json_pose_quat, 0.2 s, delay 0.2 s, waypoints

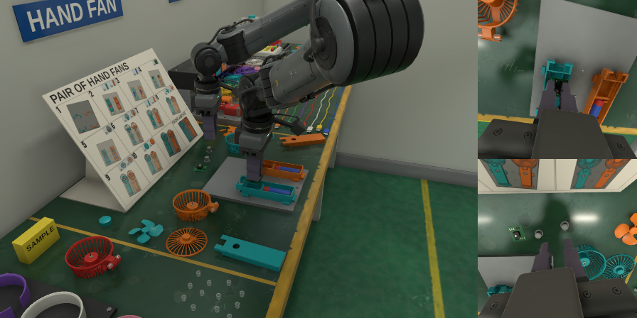R 321 -116 70, 0 0 -100, 16 -99 0, 23. L 146 38 63, 6 -5 -100, -1 -100 5, 11. Base. Camera -68 736 524, 29 -81 -50, -94 -33 -2
{"right": {"position": [0.321, -0.116, 0.070], "rotation": [0.000, -0.997, -0.078, 0.002], "gripper": 0.023}, "left": {"position": [0.146, 0.038, 0.063], "rotation": [0.027, 0.999, -0.005, 0.030], "gripper": 0.011}, "base": [0.000, 0.000, 0.000]}

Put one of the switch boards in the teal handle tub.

{"right": {"position": [0.321, -0.079, 0.066], "rotation": [0.000, -0.997, -0.073, 0.002]}, "left": {"position": [0.146, 0.037, 0.052], "gripper": 0.006}}
